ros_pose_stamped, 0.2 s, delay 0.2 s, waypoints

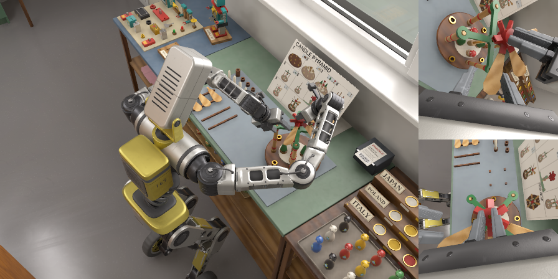R 535 -209 285, 2 58 -82, 100 -4 0, 13. L 430 -200 286, 53 -32 -78, 36 -75 55, 52. Base. Camera -423 -808 1508, 39 49 -78, 75 -66 -4
right_pose: {position: {x: 0.5354, y: -0.2087, z: 0.2853}, orientation: {x: -0.687, y: -0.661, z: -0.219, w: 0.210}}
right_gripper: {position: 0.0134}
left_pose: {position: {x: 0.4296, y: -0.1995, z: 0.2861}, orientation: {x: 0.908, y: 0.260, z: 0.225, w: 0.240}}
left_gripper: {position: 0.0518}
base: {forward: 0.0000, left: 0.0000, turn_left: 0.000}

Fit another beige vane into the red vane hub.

right_pose: {position: {x: 0.5359, y: -0.2092, z: 0.2835}, orientation: {x: -0.692, y: -0.657, z: -0.217, w: 0.205}}
right_gripper: {position: 0.0135}
left_pose: {position: {x: 0.4273, y: -0.1105, z: 0.2539}, orientation: {x: 0.901, y: 0.329, z: 0.219, w: 0.176}}
